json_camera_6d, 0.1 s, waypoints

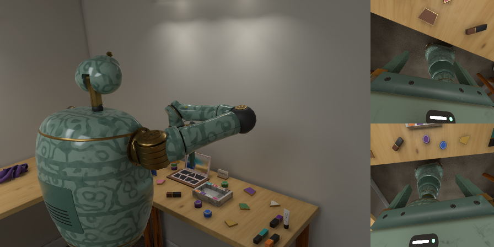R -22 152 1329, 7 95 31, 81 13 -57, 110. L -253 202 1569, 7 95 31, 81 13 -57, 110. Base. Camera 837, -7 -95 -31
{"right": {"position": [-0.022, 0.152, 1.329], "rotation": [0.580, -0.290, 0.762, 0.812, 0.129, -0.569], "gripper": 0.110}, "left": {"position": [-0.253, 0.202, 1.569], "rotation": [0.579, -0.290, 0.762, 0.813, 0.127, -0.569], "gripper": 0.110}, "base": [0.000, 0.000, 0.000]}

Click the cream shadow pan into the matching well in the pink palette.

{"right": {"position": [-0.022, 0.152, 1.329], "rotation": [0.580, -0.290, 0.761, 0.812, 0.129, -0.569], "gripper": 0.110}, "left": {"position": [-0.253, 0.202, 1.569], "rotation": [0.579, -0.290, 0.762, 0.813, 0.127, -0.569], "gripper": 0.110}, "base": [0.076, 0.063, -0.072]}
